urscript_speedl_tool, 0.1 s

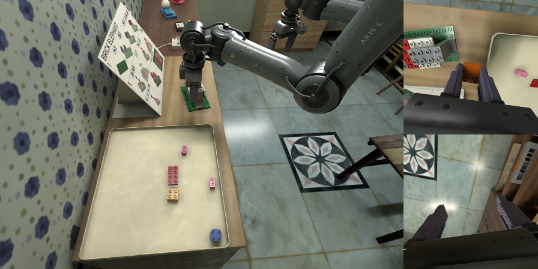R 355 482 854, 0 100 0, -89 0 -45, 94. L -14 492 560, 0 100 0, -2 0 -100, 30. Base. Camera 609, 2 79 61, 100 -3 0

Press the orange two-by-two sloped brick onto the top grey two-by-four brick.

speedl(in_tool([0.000, 0.000, 0.000, 0.00, 0.00, 0.00]), a=5) # right
rq_move(0) # right
speedl(in_tool([0.000, -0.076, 0.000, -0.03, -0.04, 1.27]), a=5) # left
rq_move(254) # left
set_base([0.000, 0.000, 0.00])
